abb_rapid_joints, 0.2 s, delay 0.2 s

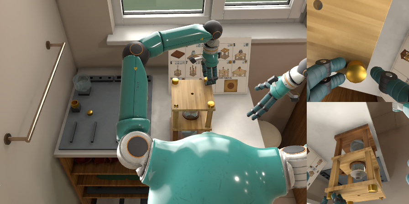R joints 61 86 -22 131 -61 76 79, 328 -171 1133, 14 53 -84, -97 24 0, 126, tips 0 -75 146, 12 74 147, -12 74 147. L joints 117 37 -85 79 -65 89 84, 469 5 1109, 0 -2 -100, 95 32 -1, 33, tips 0 25 146, 12 -24 147, -12 -24 147. Torso joints 486. Base. Camera -471 95 1971, 67 10 -74, 11 -99 -4
T_ROB_R: MoveAbsJ [60.9,86.2,-21.8,130.6,-61.2,75.9,78.5], vmax, fine, tool0;
T_ROB_R: g_MoveTo 126.1;
T_ROB_R: Set_thumb [0.0,-74.9,145.6];
T_ROB_R: Set_index [11.5,73.7,146.7];
T_ROB_R: Set_middle [-11.5,73.7,146.7];
T_ROB_L: MoveAbsJ [117.2,36.8,-84.9,78.8,-65.4,88.7,84.2], vmax, fine, tool0;
T_ROB_L: g_MoveTo 32.7;
T_ROB_L: Set_thumb [0.0,25.4,145.6];
T_ROB_L: Set_index [11.5,-24.2,146.7];
T_ROB_L: Set_middle [-11.5,-24.5,146.5];
Set_torso [485.6];
Set_base [0.0,0.0,0.0];

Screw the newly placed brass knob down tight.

T_ROB_L: MoveAbsJ [121.6,37.2,-91.6,79.9,-61.1,84.6,138.5], vmax, fine, tool0;
T_ROB_L: g_MoveTo 32.6;
T_ROB_L: Set_thumb [0.0,25.2,145.5];
T_ROB_L: Set_index [11.5,-23.8,146.7];
T_ROB_L: Set_middle [-11.5,-24.0,146.4];
Set_base [0.0,0.1,0.0];
